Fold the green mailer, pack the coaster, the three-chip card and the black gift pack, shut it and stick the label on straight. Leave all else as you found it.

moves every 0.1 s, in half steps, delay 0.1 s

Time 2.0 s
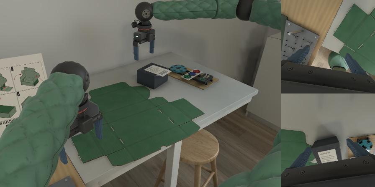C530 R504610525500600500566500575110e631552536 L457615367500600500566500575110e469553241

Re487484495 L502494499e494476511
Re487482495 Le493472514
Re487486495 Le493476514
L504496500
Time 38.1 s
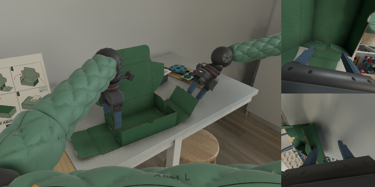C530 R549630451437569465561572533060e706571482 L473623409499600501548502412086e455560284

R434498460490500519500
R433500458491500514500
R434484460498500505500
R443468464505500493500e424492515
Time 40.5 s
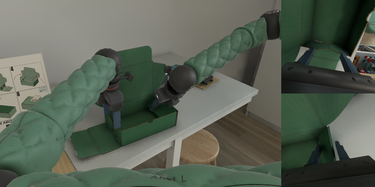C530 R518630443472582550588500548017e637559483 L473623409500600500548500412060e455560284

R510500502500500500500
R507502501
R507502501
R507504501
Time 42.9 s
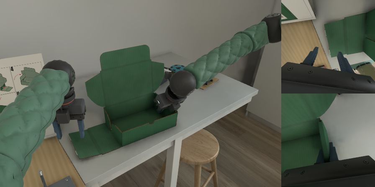C530 R519637442475585547588500548009e637563483 L438626388500600500598500522060e455561264

R501534506 L463548490500456500500
R501518506 L482552496500474500500
R501504506 L498544501
R501500506 L504526500
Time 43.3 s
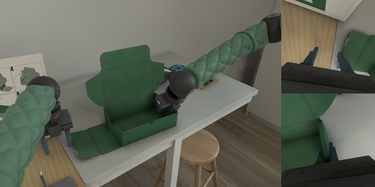C530 R519637442475585547588500548010e638563483 L431637387501600499587500549060e456566264

hold
hold
hold
R502506504
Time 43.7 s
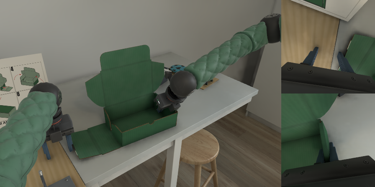C530 R519636443474584548588500548009e638563483 L431639386500600500588500548060e456566263

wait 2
R502508504
R502512504
R502518504e491508496
R502524504
R502530504
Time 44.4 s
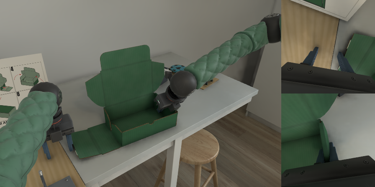C530 R519636443474584548588500548009e637562483 L431639386500600500588500548060e456566264

R502536504 L501500502
R503540505
R501542506509500504504
hold
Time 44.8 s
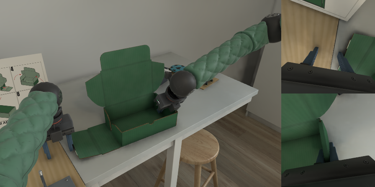C530 R519637443475585547588500548010e637563483 L431639387500600500588500548060e456566264

hold
hold
hold
hold
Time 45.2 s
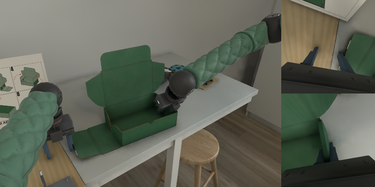C530 R519637442475585546588500548010e637563483 L431639387500600500588500548060e456567264

hold
hold
R500532509
R500522509
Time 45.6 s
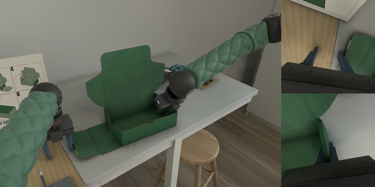C530 R519637442475585546588500548009e637563483 L431639387500600500588500548060e456567264

R500512509
R499502507
R501500506
Re492500497
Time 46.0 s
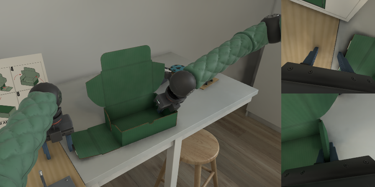C530 R519637443474584548588500548010e637563483 L431640387500600499588500548060e456567264

hold
R502504504
hold
L506498503
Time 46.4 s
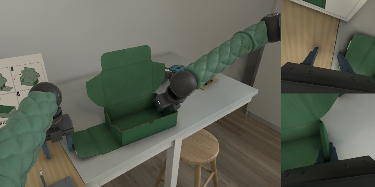C530 R519637443474584548588500548009e637562483 L431639387500600500588500548060e456566263

L512498510
L517494511506500490500
L516486510516500474500
L519478510522500459500e504516495
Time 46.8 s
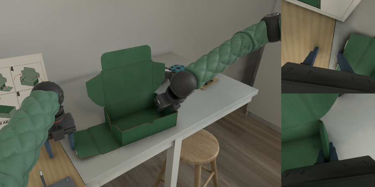C530 R519637443474584548588500548009e637562483 L433639388506600503587493548059e456568263

L524476512526500455500
L534474518527500452500
L542474521527500452500
L549474524527500452500
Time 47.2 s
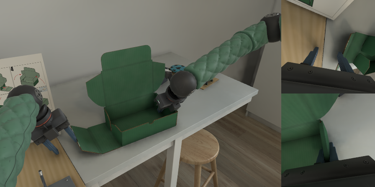C530 R519637443474584548588500548009e638562483 L440633392543587523576451542060e458573260

L550476526527500452500
L553482528522500459500
L562490533516500471500e511538526
L568498534512500480500e510532527
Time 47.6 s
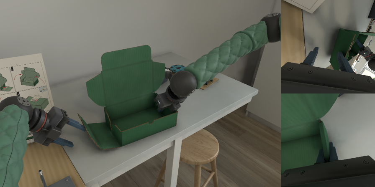C530 R520637443474584548588500548009e638562483 L449629397565567535559426532060e461581260

L571502537509500484500e511534530
L569494536504500491500
L562474533498500501500
L558462528493500513500
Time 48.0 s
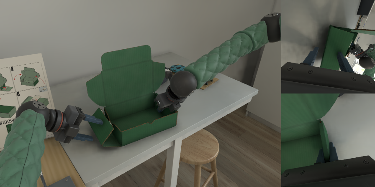C530 R520637443474584548588500548009e637562483 L463628405571559539552419528060e462585263

L553462528492498523500
L550470530488494533500
L545484530488490542500
L533500528492488549500e485458528
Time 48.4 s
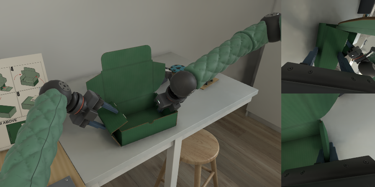C530 R520637443474584548588500547009e637562483 L474621411556575535566434536061e459577267

L513514520499486550500e489466517
L500518513505484552500e494480510
L495522512507486553500
L492518511509490552500
